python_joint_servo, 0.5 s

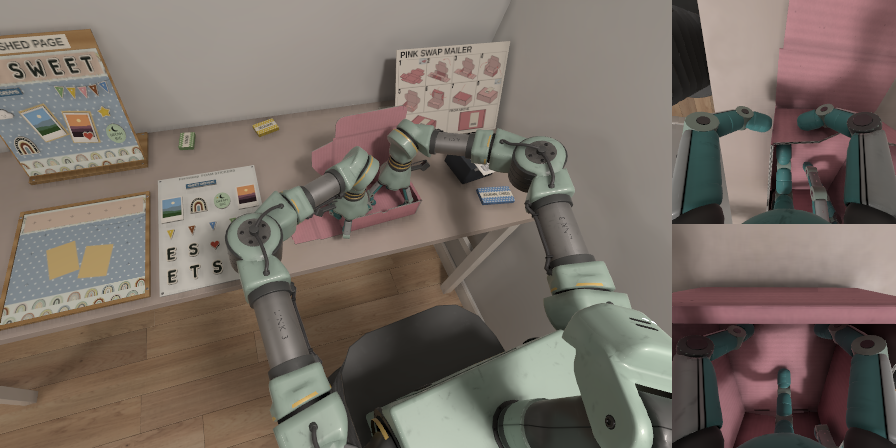R joints 99 25 -115 73 -101 86 51, 592 -179 17, -1 0 -100, -85 52 1, 76, tips 0 -46 147, 41 23 147, -39 23 146. L joints 91 7 -95 77 -121 101 73, 540 -21 37, 4 -1 -100, 83 56 3, 31, tips 0 25 131, 20 -12 130, -20 -11 130. Torso joints 268. Base. Camera 114 231 822, 47 -24 -85, -36 -93 7
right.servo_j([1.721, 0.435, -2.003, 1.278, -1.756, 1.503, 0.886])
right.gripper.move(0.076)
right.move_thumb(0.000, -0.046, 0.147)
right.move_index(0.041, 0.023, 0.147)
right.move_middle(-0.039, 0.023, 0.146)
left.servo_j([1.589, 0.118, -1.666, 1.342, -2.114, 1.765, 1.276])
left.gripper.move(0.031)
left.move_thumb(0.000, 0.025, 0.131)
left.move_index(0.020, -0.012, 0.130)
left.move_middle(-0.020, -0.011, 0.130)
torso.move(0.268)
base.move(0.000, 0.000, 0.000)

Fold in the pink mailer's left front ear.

right.servo_j([1.694, 0.435, -2.007, 1.281, -1.771, 1.471, 0.910])
right.gripper.move(0.079)
right.move_thumb(0.000, -0.047, 0.147)
right.move_index(0.036, 0.023, 0.148)
right.move_middle(-0.047, 0.025, 0.148)
left.servo_j([1.578, -0.029, -1.651, 1.200, -2.127, 1.788, 1.419])
left.gripper.move(0.000)
left.move_thumb(0.000, 0.012, 0.129)
left.move_index(0.006, -0.004, 0.126)
left.move_middle(-0.009, -0.005, 0.128)
base.move(0.000, 0.000, 0.001)
